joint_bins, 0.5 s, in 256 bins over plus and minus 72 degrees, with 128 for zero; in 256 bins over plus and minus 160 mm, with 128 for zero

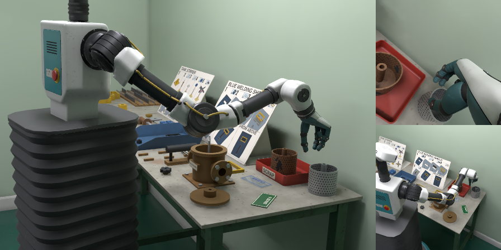R joints 41 32 69 29 -74 -5, 597 -491 138, 0 0 -100, 99 -12 0, 34, tips 15 22 124, 24 71 126, 6 72 125, -10 40 66, -22 39 59. Torso joints 365. Base. Camera -648 -1402 577, 60 76 -24, 79 -61 2

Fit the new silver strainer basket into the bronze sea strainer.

135 133 111 131 134 121 90 128 128 128 128 128 128 128 128 128 128 128 128 128 128 128 128 128 128 128
